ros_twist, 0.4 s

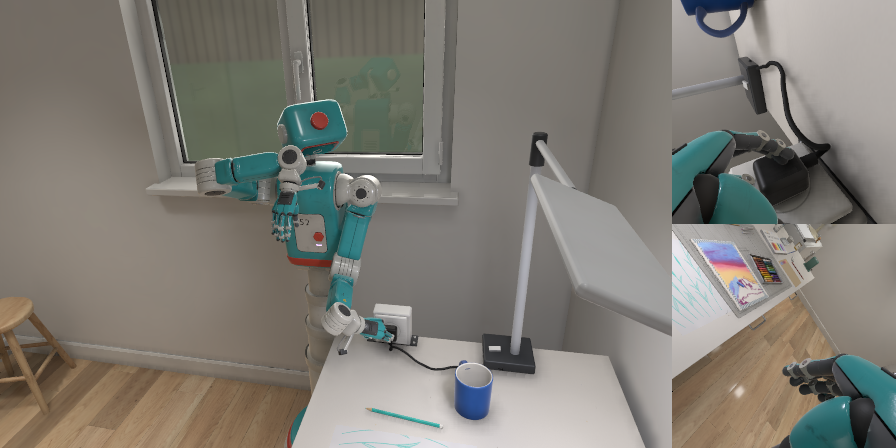R 300 28 375, 0 0 -100, 100 0 0, 63, tips 10 -8 81, 14 69 82, 3 70 83, -8 70 80, -19 69 68. L 235 211 51, -69 2 -72, -3 -100 0, 46, tips 9 -2 82, 17 -58 83, 10 -59 82, -7 -27 44, -14 -25 39. Camera 1226 393 827, -88 -24 -41, -24 97 -6

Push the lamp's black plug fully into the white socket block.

right_twist: {linear: {x: -0.006, y: 0.003, z: 0.001}, angular: {x: 0.00, y: 0.00, z: 0.00}}
right_gripper: {position: 0.063}
right_thumb: {thumb_x: 0.000, thumb_y: 0.000, thumb_z: 0.000}
right_index: {index_x: 0.000, index_y: 0.000, index_z: 0.000}
right_middle: {middle_x: 0.000, middle_y: 0.000, middle_z: 0.000}
right_ring: {ring_x: 0.000, ring_y: 0.000, ring_z: 0.000}
right_little: {little_x: 0.000, little_y: 0.000, little_z: 0.000}
left_twist: {linear: {x: 0.049, y: 0.003, z: 0.013}, angular: {x: 0.00, y: 0.00, z: 0.00}}
left_gripper: {position: 0.041}
left_thumb: {thumb_x: 0.000, thumb_y: 0.000, thumb_z: 0.000}
left_index: {index_x: 0.000, index_y: 0.000, index_z: 0.000}
left_middle: {middle_x: 0.000, middle_y: 0.000, middle_z: 0.000}
left_ring: {ring_x: 0.000, ring_y: 0.000, ring_z: 0.000}
left_little: {little_x: 0.000, little_y: 0.000, little_z: 0.000}
